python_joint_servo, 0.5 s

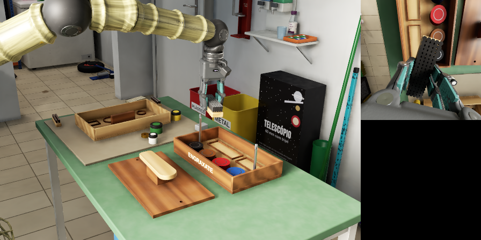R joints 123 31 37 65 -49 -76 -64, 925 -377 167, -2 0 -100, -98 19 2, 39. Torso joints 527. Camera 291 -1533 633, 38 85 -37, 91 -41 0
arm.servo_j([2.146, 0.548, 0.654, 1.139, -0.858, -1.332, -1.111])
arm.gripper.move(0.039)
torso.move(0.527)

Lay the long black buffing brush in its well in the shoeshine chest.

arm.servo_j([2.025, 0.574, 0.693, 1.035, -0.910, -1.304, -1.503])
arm.gripper.move(0.030)
